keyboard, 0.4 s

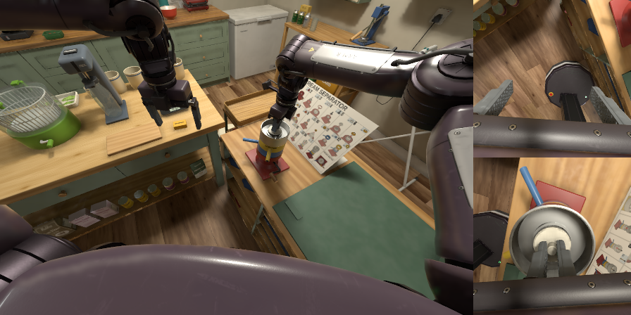R 160 449 475, -5 100 4, 64 0 77, 13. L -171 318 355, 0 100 0, 99 0 -12, 110. Base. Camera 691, 0 81 58, 100 0 0

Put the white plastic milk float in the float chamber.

R> a1 f8 w1 x6
